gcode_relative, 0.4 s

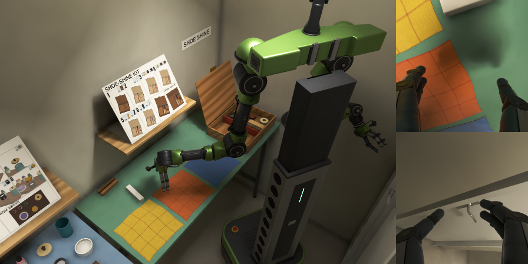R -140 -487 1092, -94 -16 -29, -32 27 91, 66, tips 0 -42 145, 12 41 147, -12 41 146. L 239 600 910, 1 5 -100, 100 1 1, 126, tips 0 75 145, 12 -74 147, -12 -74 147. Base. Camera -888 858 2240, 70 -29 -66, -38 -92 0

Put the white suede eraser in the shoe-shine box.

T1 G91 G1 X-0.1 Y0.3 Z0.1
T2 G91 G1 X-14.0 Y79.2 Z-12.6 A-1.4 B0.2 C14.0 S126.1
